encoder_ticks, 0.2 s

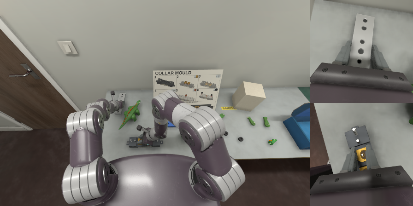R joints -32 47 57 80 134 39 -5, 315 87 57, 9 58 -81, 99 -15 0, 24. L joints 11 78 43 29 139 17 28, 647 260 19, 70 -6 -72, -9 -100 -1, 50. Torso joints 831. Base. Camera 13 -1 915, 57 -2 -82, -3 -100 0
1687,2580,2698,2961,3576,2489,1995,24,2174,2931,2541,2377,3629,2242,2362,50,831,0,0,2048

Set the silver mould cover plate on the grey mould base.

1691,2487,2698,3039,3559,2477,2011,24,2174,2931,2540,2378,3628,2242,2364,39,831,0,0,2048
